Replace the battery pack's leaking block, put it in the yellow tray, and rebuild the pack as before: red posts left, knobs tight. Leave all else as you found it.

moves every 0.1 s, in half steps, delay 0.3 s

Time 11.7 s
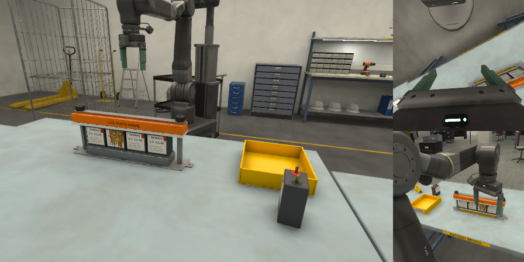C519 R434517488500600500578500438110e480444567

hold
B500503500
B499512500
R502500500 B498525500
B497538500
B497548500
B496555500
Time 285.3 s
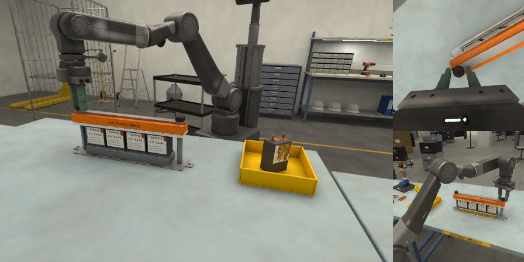C519 R407544422500600500583500444036e483478475

R500498502500390500500
R502498502500390500500
R502498502498390500500
R502498500498390500500
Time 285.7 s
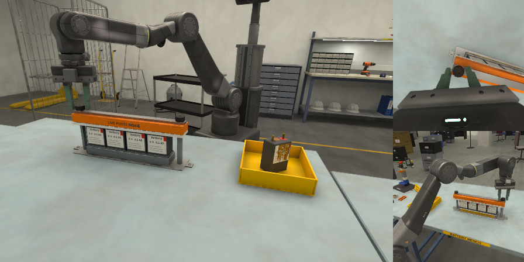C519 R407544422500600500597500523036e483478475

R500498502500392500500
R502498502500390500500
R502498502500390500500
R502498502500392502500
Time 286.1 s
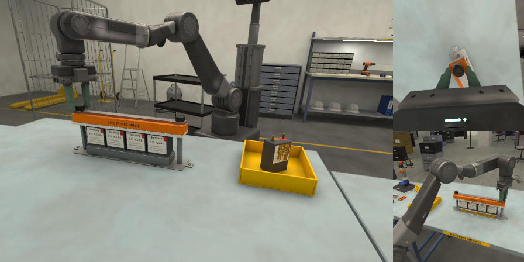C519 R407544422500600500549500587036e483478475

R502500500500402500500
R502498500500418500500
R500498502500450500500
R502498502498482500500
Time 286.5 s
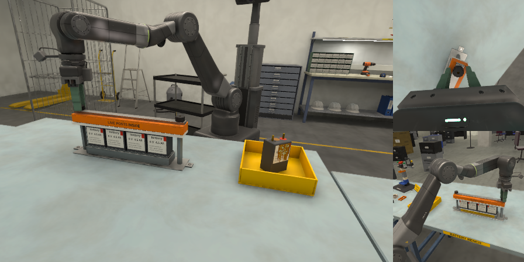C519 R407544423500600500479500598036e483478475

hold
R502498502500500500500
hold
R502498502500500500463
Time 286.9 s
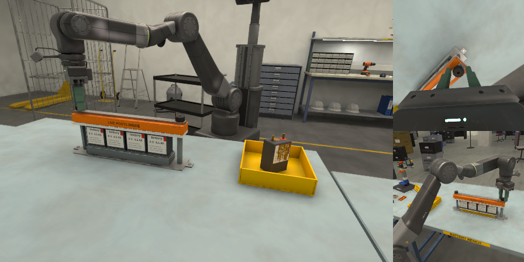C519 R407544422500600500443500582036e483478475

hold
hold
hold
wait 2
R500498502500502500500
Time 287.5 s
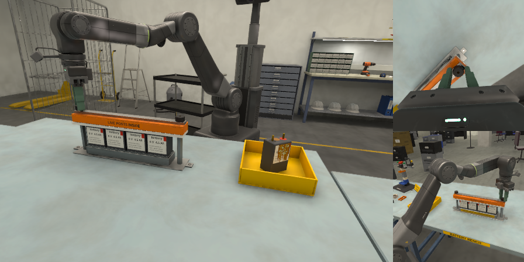C519 R407544422500600500443500582027e483478475

R500498502500526500500
R500498502500556500500
R502498502500582500500
R502500502502600500500
R500500502502608500500
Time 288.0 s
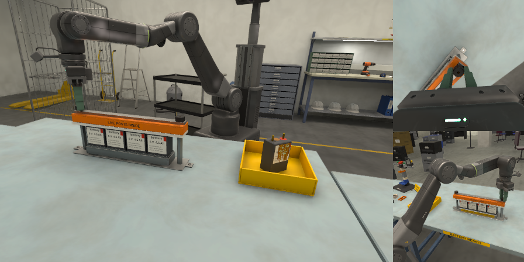C519 R407544422500600500454501589026e483478475

R500498502502610500500
R500498502502610500500
R500498502502610500500
R500498502502612500500
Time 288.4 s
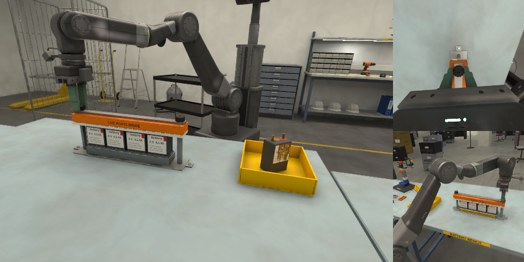C519 R407544422500600499517501599026e483478476

R502498502502612500500
R502498502500610500500
R502498502500608498500
R502498502500600498500
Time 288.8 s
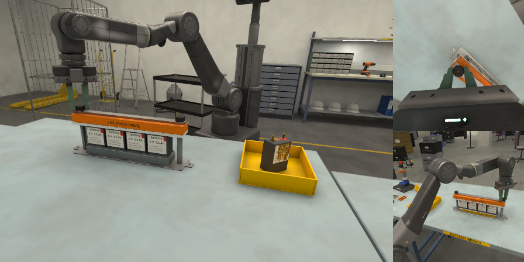C519 R407544422499600500590501544026e484478475

R502498502500588498500
R502498502500582498500
R502498502500580498500
R502498502500578498500
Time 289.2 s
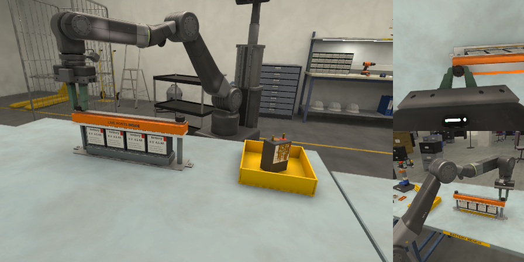C519 R407544422499600500595501469026e484478475

R502498502500578500500
R502498502498580500500
R502498502498580500500
R502498502498580500500
